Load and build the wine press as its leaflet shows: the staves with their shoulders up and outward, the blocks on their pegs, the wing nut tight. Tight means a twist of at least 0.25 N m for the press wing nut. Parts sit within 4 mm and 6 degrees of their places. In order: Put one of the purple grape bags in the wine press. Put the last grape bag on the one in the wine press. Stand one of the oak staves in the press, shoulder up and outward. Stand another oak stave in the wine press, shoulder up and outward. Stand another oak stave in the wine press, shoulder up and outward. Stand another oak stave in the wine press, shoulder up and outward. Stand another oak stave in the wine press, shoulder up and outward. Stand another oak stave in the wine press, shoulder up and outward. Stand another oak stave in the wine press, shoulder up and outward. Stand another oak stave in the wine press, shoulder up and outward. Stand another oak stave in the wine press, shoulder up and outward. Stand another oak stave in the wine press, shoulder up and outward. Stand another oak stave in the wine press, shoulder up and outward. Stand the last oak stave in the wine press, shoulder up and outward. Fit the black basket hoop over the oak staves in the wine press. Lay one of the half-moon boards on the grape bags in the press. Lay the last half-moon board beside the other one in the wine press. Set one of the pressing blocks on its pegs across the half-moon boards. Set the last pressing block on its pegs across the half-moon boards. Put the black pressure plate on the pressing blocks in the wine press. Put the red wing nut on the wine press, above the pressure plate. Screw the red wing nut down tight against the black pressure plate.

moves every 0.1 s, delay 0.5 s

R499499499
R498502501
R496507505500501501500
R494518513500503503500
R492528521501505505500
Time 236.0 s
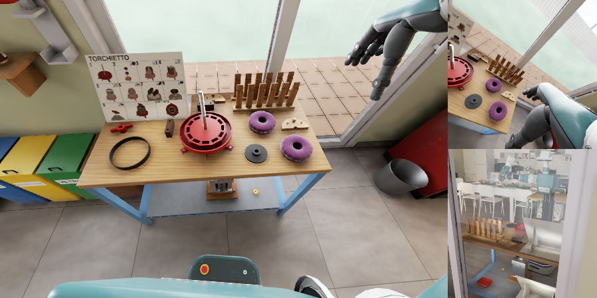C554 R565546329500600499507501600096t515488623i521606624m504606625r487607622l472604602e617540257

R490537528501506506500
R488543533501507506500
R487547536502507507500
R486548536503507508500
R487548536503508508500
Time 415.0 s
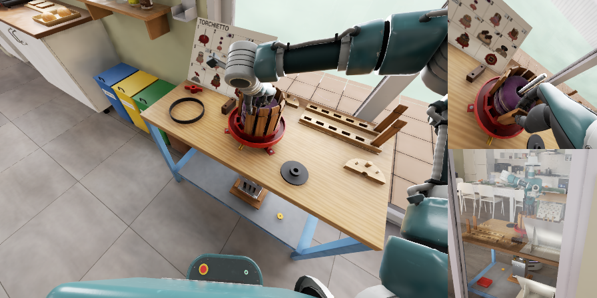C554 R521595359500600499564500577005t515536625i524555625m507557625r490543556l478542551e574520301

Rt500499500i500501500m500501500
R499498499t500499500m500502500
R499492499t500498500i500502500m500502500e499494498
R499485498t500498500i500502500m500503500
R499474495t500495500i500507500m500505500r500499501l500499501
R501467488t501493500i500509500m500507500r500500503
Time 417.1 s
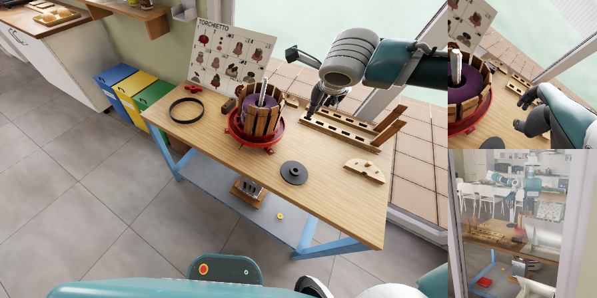C554 R566586348500600500561500580025t515527625i524567626m507567625r490540566l478539559e609524268

R558505503e506510483
R559505503500499499500
R559505503500499499500
R559506503500499500500
R558505503501499500500
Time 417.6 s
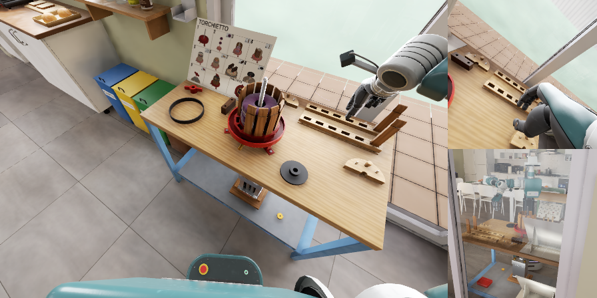C554 R598589350499600499559501581024t515527625i524567626m507567625r490540566l478539559e617537253

R552506502
R542508501501499499500e498498507
R524510501e498498506
R509511500e499503503
R500508499e500505502
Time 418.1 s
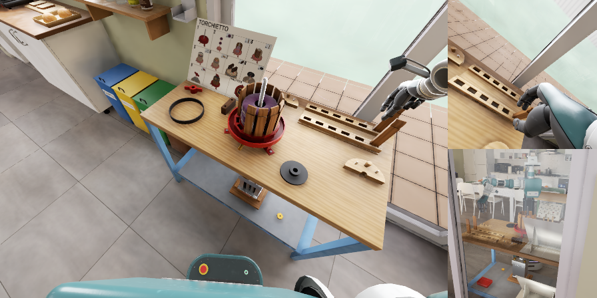C554 R629593352499600499557502582024t515527625i524567626m507567625r490540566l478539559e619541248

R499502499e500502502
Re500501502
hold
hold
R499502499t500504500i500497500m500497500
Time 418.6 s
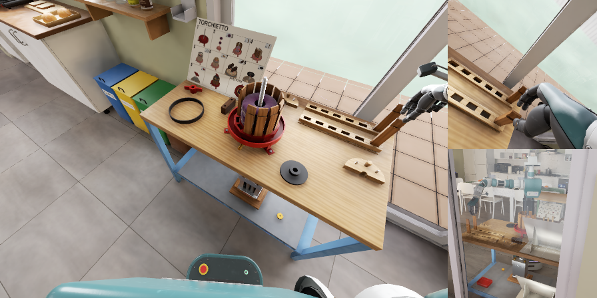C554 R647597353499600500556501583024t515527625i524567626m507567625r490540566l478539559e619541250

R500506499t500506500i500494500m500495500
R500513499t500506500
R499516499500499500500t500506500i500494500m500495500
R499514499t499506500i500494500m500495500
R499509499500500500500t499506500i500494500m500495500
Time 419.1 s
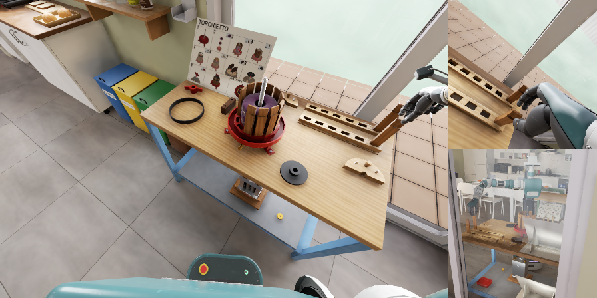C554 R647599353499600500556500583024t515527625i524567626m507567625r490540566l478539559e619542250

R498504499t500506500i500494500m500495500
Rt500504499i499498499m499499500
R499500498t501508497i499496498m499498498r500500499
Rt502513495i498495497m499496497r500500497l501501498
Rt502512496
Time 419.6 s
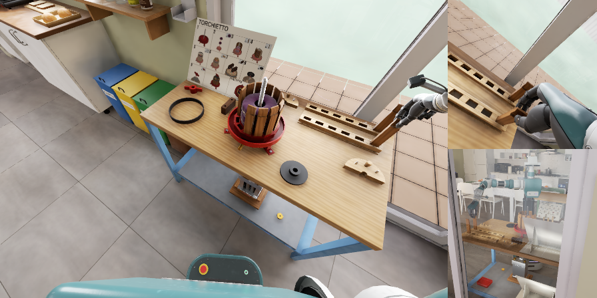C554 R648605353499600500555501583008t515536625i524559626m507560625r490540566l478539559e619544251

Rr500500497l501501497
Rr500500497
Rl500500498
Rr500500497l500500498
R498498499
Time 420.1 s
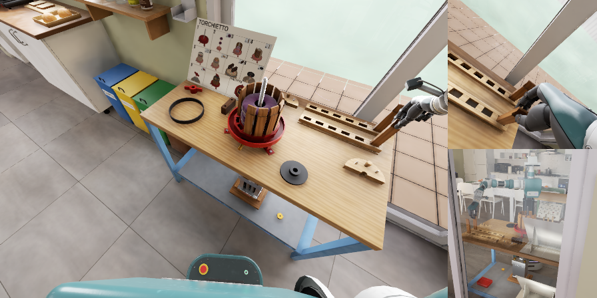C554 R648606353499600500556501583005t514537625i524557626m506558625r490540565l479539558e619544251

Rr500501497l500501498
hold
hold
R499498499r500501498l500501498
R499497499
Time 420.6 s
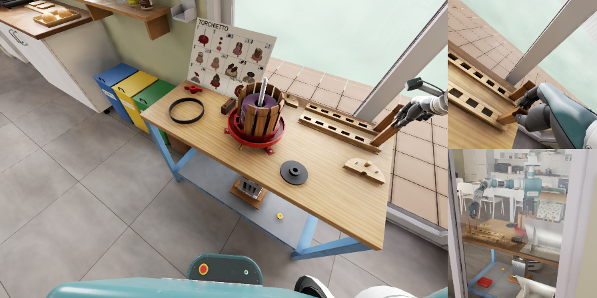C554 R648606353499600500556501583004t514538625i523557625m506558625r490540560l479540554e619544251

R498495499
R498493499r500502499
R499489499
R498485498
R492477496
R482471493500501499500
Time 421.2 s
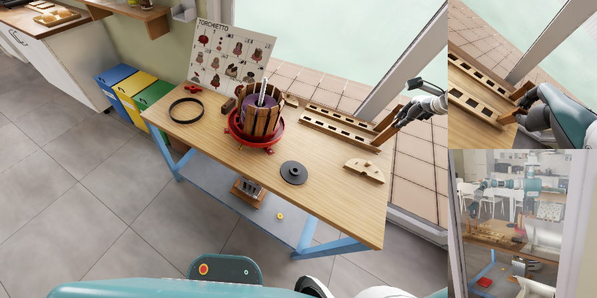C554 R648606353499600500556501583004t514538625i523557625m506558625r490542557l478541551e619544251

R464475488501503499500
R447485482501504498500
R438491479501505498500
R437492479501505498500
R437493479501505498500e500498495
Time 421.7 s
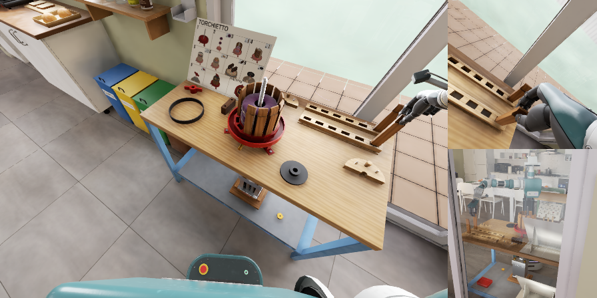C554 R647600352499600500556501583004t514538625i523557625m506558625r490543556l478541551e619543249

R437493479501505498500e499494502
R436493479501505498500e498492509
R436493478500505498500e497489515
R437493479500505498500e494484523
R437493479500505498500e491480530
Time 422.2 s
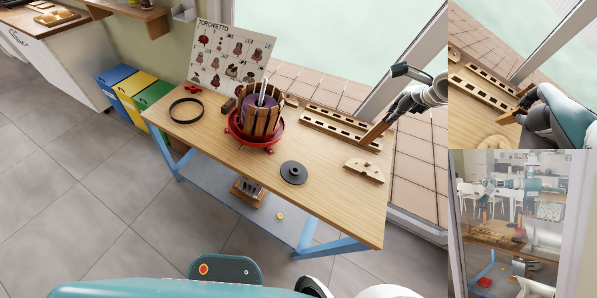C554 R622591344503600502562497579004t514538625i523557625m506558625r490543556l478541551e621545241

R436493479500505498500e486475538
R436494479500505498500e481473544
R436494479500505498500e473471550
R436494480499505498500e465470554
R434494482499504498500e452460555
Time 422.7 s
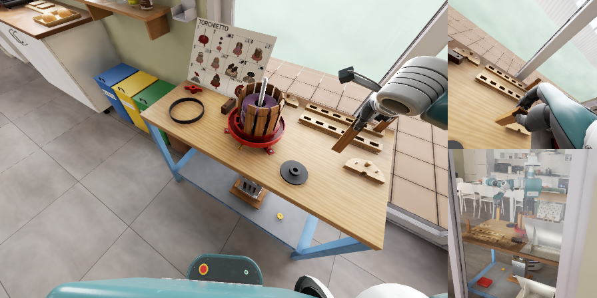C554 R590587334508600504568492573004t514538625i523557625m506558625r490543556l478541551e619540247

R433496484499504498500e436447551
R433497487500505498500e422442543
R433499491500505498500e414449534
R433499498500505498500t501510496e416467529
R434499505500505498500e417477521
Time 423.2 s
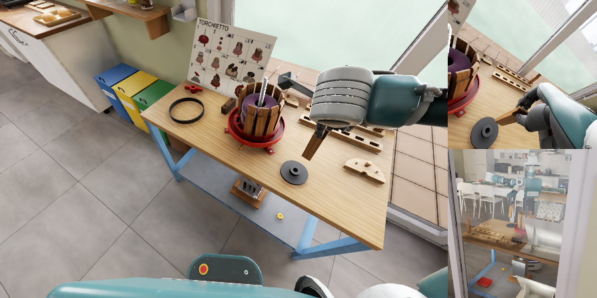C554 R558584324512599505574487566004t514538625i523557625m506558625r490543556l478541551e608525270

R436500514500505498500e423489517
R439500521500505498500e431501515
R442500528500505498500e444517519
R448500535500505498500e458536526
R463500545501505498500e476551531
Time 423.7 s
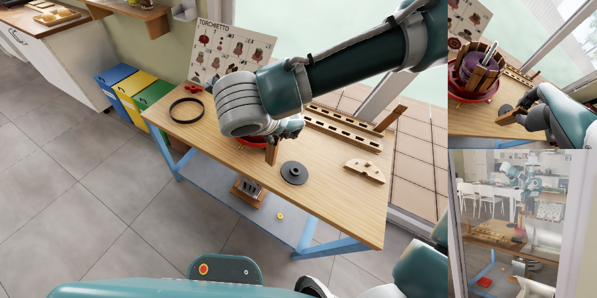C554 R525583319517598505579483560004t514538625i523557625m506558625r490543556l478541551e569501292

R483500554501505497500e490554528
R508500556501506497500e502543520
R527501553501505497500
R535503546501504497500e511509504
R533505539501503498500e506500500
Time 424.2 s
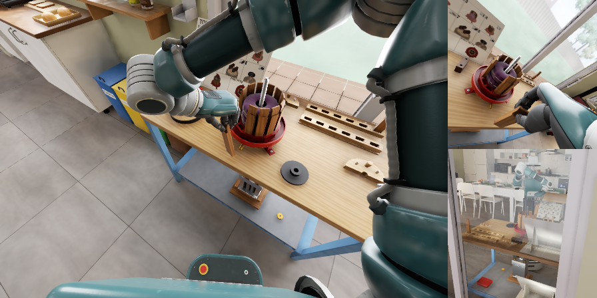C554 R495583332522597503583480552005t514538624i523557625m506558625r490543556l478541551e536505303

R523508525e503497499
R514510512e503500500
R507507503
hold
hold
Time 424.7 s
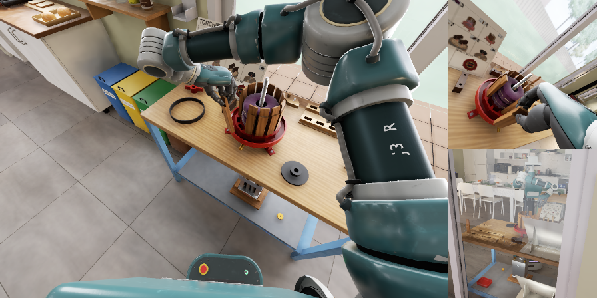C554 R499584358527596500586476544004t514538624i523557625m506558625r490543556l478541551e536522311

hold
hold
R500500499
hold
R500500499
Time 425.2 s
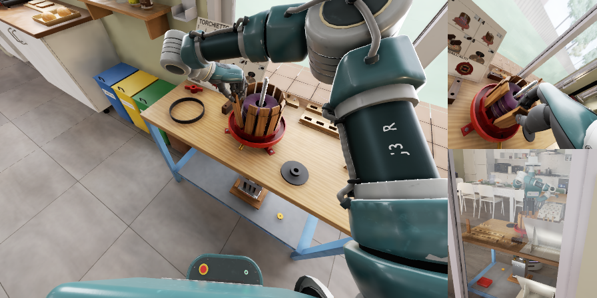C554 R506587365528596500587475543004t514538624i523557625m506558625r490543556l478541551e537521311

R500500499
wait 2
R500500499501501499500
R500502499501502498500
R500504499501503497500e495509503
R499504500501503497500e496512504
R499503500e499512504
R499503499e501510503
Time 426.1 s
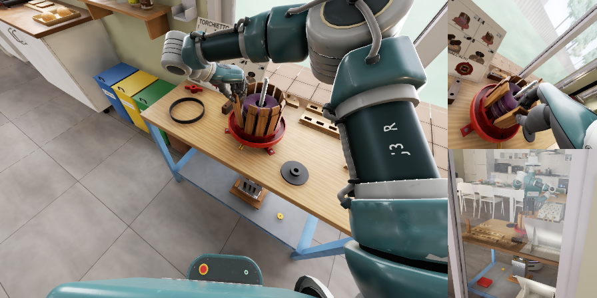C554 R506588365528596501587475543004t514538624i523557625m506558625r490543556l478541551e537521311

R500503498e501505501
hold
R499501499
R499502499
hold
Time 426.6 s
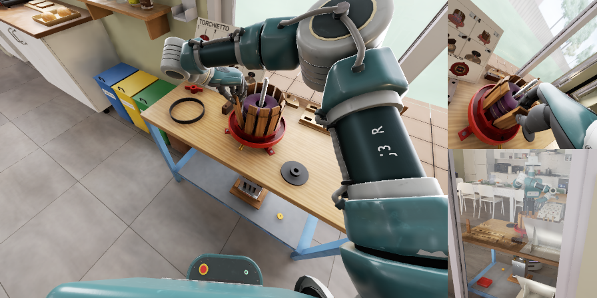C554 R507590366531595501587471539004t514538624i523557625m506558625r490543556l478541551e536525312

R500502499
R499499499
hold
hold
R500500499
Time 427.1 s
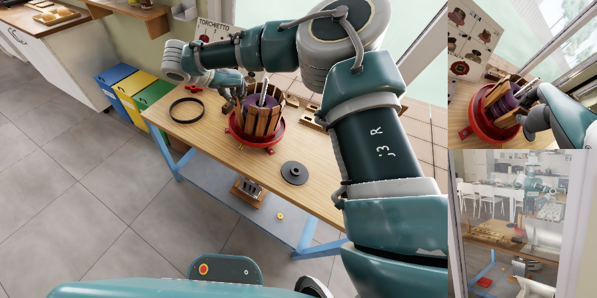C554 R507591366531595501587471539004t514538624i523557625m506558625r490543556l478541551e536526312

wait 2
R498499499
R496498500e499507502
R494498501e498511503
R494500501e497509502
R496500501500500501500e499508502
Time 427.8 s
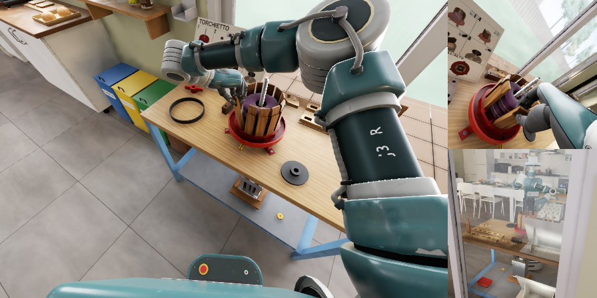C554 R507591366531595501587471539004t514538624i523557625m506558625r490543556l478541551e536527313

R499500500500500502500e504507502
R506500500501500505500e513502501
R511500499501500508500e520495499
R514500498500499510500e525491497
R515501498500499510500t502509498m500495498e527492496
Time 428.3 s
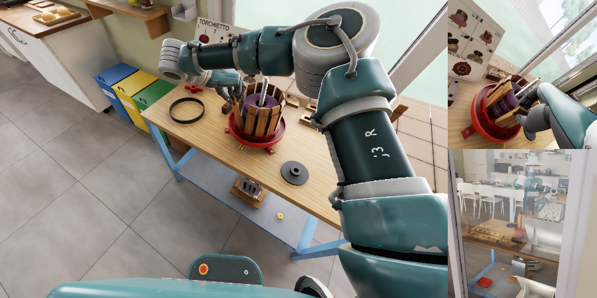C554 R505590366531595501587471539004t514538624i523557625m506558625r490543556l478541551e536529313

R515502498500500510500e528496496
R514503498500500509500
R510503498500500507500
R507503498500500505500
R503501498500500503500
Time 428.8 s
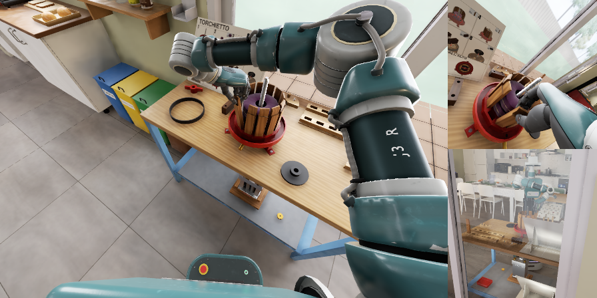C554 R509591366520598501590481539004t514538624i523557625m506558625r490543556l478541551e543528313

hold
hold
hold
R500503500
R500507500499500500500
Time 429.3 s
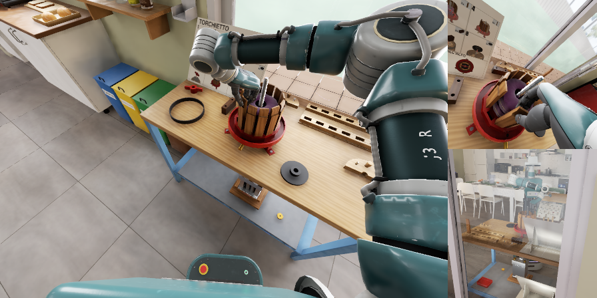C554 R514593366507600502592493539005t514537625i523557625m506558625r490543556l478541551e555528311

R500506500
R499503500
hold
hold
hold
R499500499t501505499i500497499m500497499
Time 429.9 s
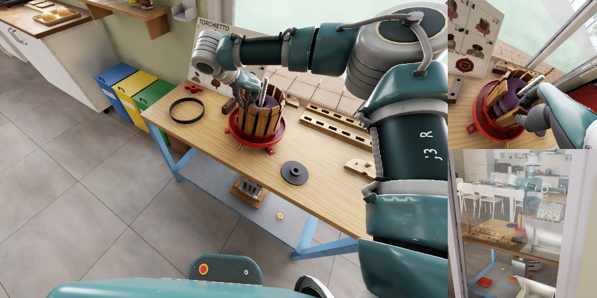C554 R514594366506600501592494539005t514537625i523557625m506558625r490543556l478541551e556529311

Rt500499500i500499500m500499500
Ri500501500m500501500
R499498498t500499500i500502500m500502500
R499493498t500499500i500503500m500503500
R499487499t500497500i500503500m500503500
R499476499t501491500i500508500m500508500r500498504l500499503
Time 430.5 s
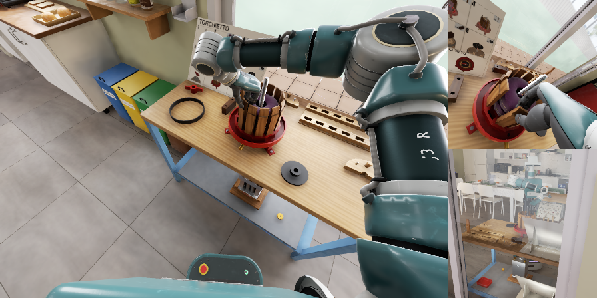C554 R514595366506600500592494539005t514537625i524557625m506558625r490543556l478541551e556530311

R499466499m500506500r500499503
R499460499t501495499r500498507l501498506e499480493
R499461499r500499504e497480493
R498470499r500500504l500500503e497483494
R498481499r500500502l500500502e497487495
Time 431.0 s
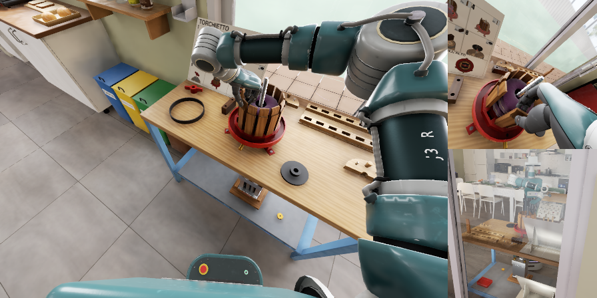C554 R514592366506600501592494539012t514533625i524560625m506562625r490543556l478541551e556528311

R499492499r500500502e498493497
hold
Rr500499502l501500501
hold
R499499499l500500501 B501500500
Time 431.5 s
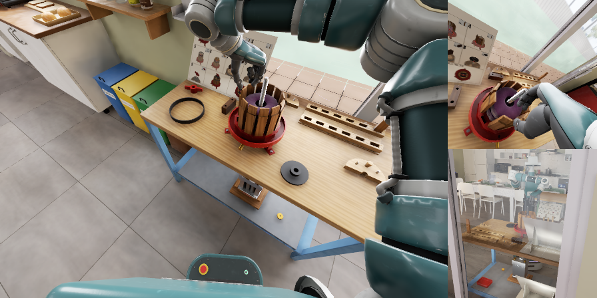C554 R514574366506600501592494539024t515527624i524567625m506567625r490541563l478540557e556519308

B506504500
B517512500
B530520500
B539526500
B544529500
B543529499
B538525499
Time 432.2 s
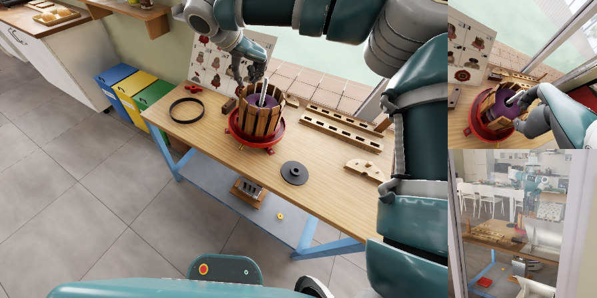C554 R514573366506600501592494539024t515527624i524567625m506567625r490540566l479539560e555517307

B529519499
B517511500
hold
hold
hold
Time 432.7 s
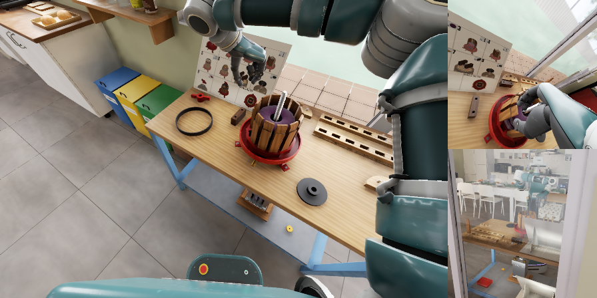C554 R514573366506600500592494539024t515527624i524567625m506567625r490540566l478539560e555517307

hold
hold
hold
hold
hold
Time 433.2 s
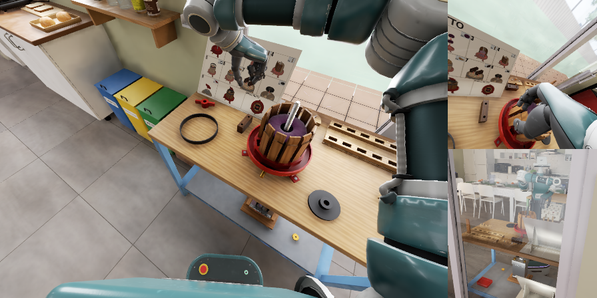C554 R514573366506600501592494539024t515527624i524567625m506567625r490540566l478539560e556516306

hold
hold
R505500498500499500500
R513501497e512494494
R528503495500497500500e523489488
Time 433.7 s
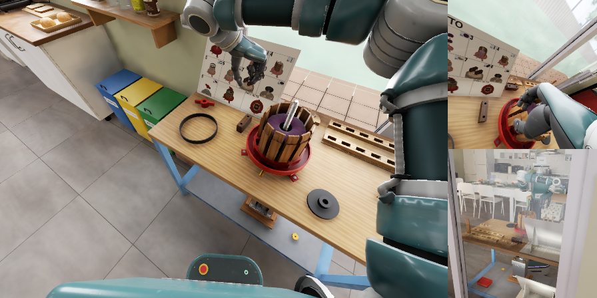C554 R514573366506600500592494539024t515527624i524567625m506567625r490540566l478539560e555517307

R540505493500496500500e536492484
R551506491500495501500e548500481
R557507490500494501500e553504477
R560507490500493501500e553507473
R560507490500493500500e550509470
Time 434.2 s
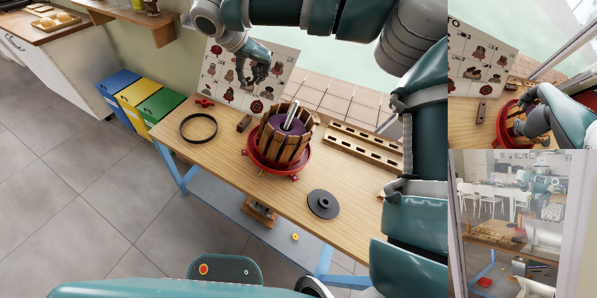C554 R518573366506600501591494540024t515527624i524567625m506567625r490540566l478539560e558516306

R560507490500494500500e549516468
R559507490500494500500
R560508491500494501500
R560507491500494500500
R560508490500494500500e533518461
